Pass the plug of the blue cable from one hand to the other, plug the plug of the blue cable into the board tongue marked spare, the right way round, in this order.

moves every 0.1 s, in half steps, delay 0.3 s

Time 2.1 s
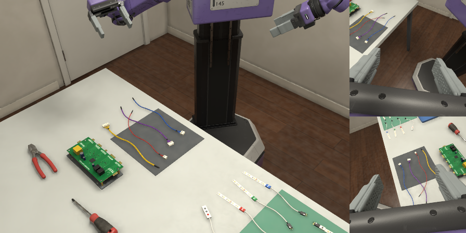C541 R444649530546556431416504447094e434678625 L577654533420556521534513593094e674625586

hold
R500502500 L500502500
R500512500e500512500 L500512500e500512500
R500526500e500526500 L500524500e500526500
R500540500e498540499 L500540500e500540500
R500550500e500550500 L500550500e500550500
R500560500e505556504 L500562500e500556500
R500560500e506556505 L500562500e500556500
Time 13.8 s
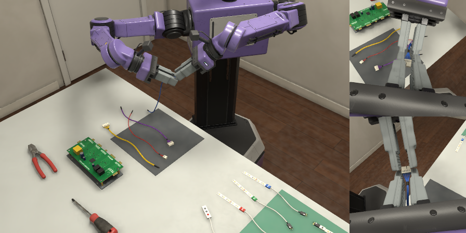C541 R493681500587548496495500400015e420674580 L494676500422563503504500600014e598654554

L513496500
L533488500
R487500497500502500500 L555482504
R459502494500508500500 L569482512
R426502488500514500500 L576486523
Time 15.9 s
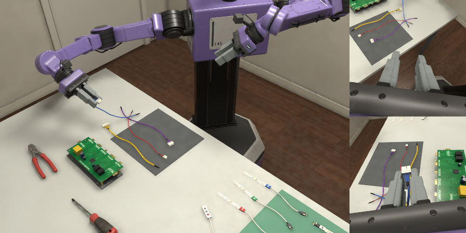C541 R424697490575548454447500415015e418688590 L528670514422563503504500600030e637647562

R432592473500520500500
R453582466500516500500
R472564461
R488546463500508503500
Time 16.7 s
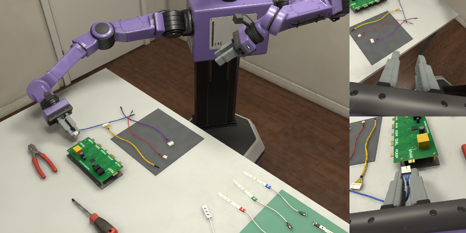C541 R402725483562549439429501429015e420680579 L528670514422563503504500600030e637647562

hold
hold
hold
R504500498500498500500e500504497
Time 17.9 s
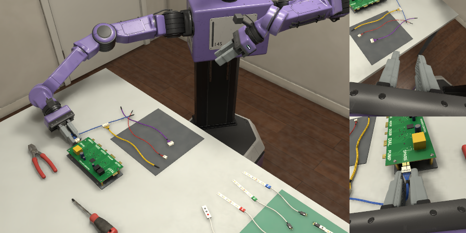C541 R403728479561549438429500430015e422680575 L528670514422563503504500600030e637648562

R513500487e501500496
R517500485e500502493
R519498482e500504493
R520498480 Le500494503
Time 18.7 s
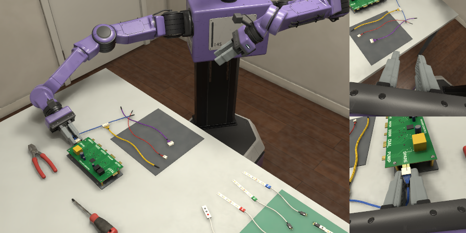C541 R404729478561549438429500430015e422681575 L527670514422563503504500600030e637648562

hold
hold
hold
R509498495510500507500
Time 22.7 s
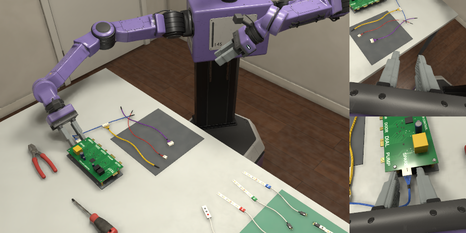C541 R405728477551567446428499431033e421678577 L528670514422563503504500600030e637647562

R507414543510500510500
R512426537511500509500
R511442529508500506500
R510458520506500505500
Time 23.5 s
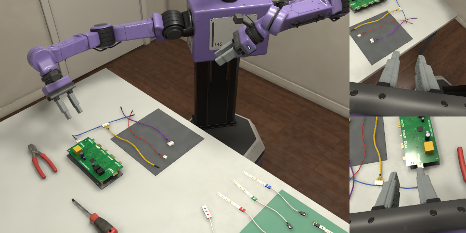C541 R405705488545576453428500431033e418684586 L528670514422563503504500600030e637647562

hold
hold
hold
hold
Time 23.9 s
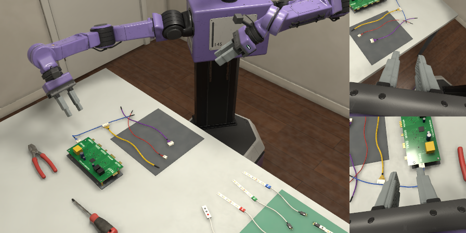C541 R405704489545577454428500430033e418684586 L528670514422563503504500600030e637647562

hold
hold
hold
hold
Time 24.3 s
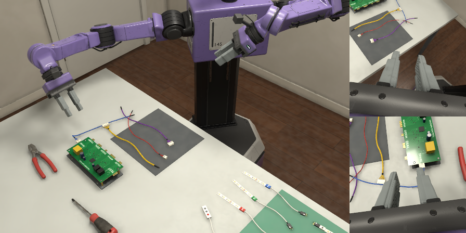C541 R405704489545577454428500430033e418684586 L528670514422563503504500600030e637647562

hold
hold
hold
hold
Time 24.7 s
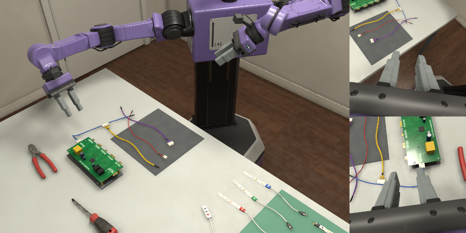C541 R405704489545577454428500430033e418684586 L528670514422563503504500600030e637647562

done
